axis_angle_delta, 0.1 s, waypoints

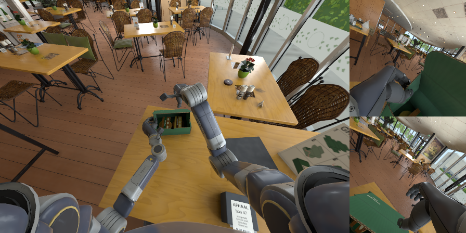R 568 -41 259, 25 8 -97, 96 12 26, 63, tips 15 8 124, 21 86 125, 4 86 125, -12 86 122, -28 88 110. L 550 102 117, 90 -28 -34, -35 -92 -16, 0, tips 16 -40 125, 22 -55 125, 6 -52 125, -12 -48 120, -28 -50 109. Base. Head -3 52. Camera 109 -3 697, 62 -3 -78, -5 -100 0

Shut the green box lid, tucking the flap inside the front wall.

right position: -1.8 0.2 -3.5; rotation: 0.49 -0.66 -0.57 0.7; gripper: 6.0; thumb: 0.0 0.0 0.0; index: 0.0 -0.1 0.0; middle: 0.0 -0.1 0.1; ring: 0.0 -0.1 0.0; little: 0.0 -0.2 0.0
left position: 0.0 -0.1 -0.3; rotation: 0.23 0.81 -0.54 0.8; thumb: -0.4 -1.8 -0.7; index: -0.1 1.1 -0.4; middle: 0.0 1.0 -0.5; ring: -0.1 0.0 0.0
base: 0.0 0.0 0.0
head: 1.0 -0.3
